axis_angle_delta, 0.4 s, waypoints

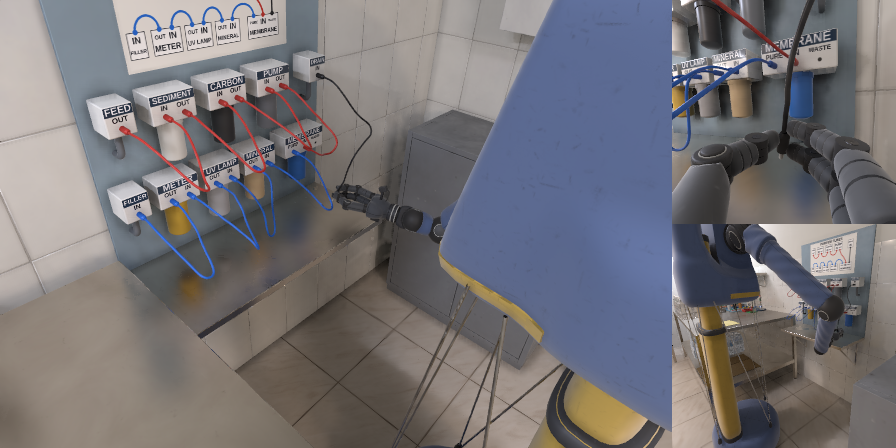R 792 -251 853, 91 39 9, 40 -91 -12, 7, tips 0 -16 176, 15 12 178, -15 14 178. Base. Camera -124 678 1644, 58 -58 -57, -69 -73 4

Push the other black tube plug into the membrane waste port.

position: -3.1 -3.1 3.6; rotation: -0.72 -0.52 0.45 34.4; gripper: 0.0; thumb: 0.0 1.6 -0.7; index: 0.0 -1.2 -0.5; middle: 0.0 -1.3 -0.5
base: 0.0 0.0 0.0
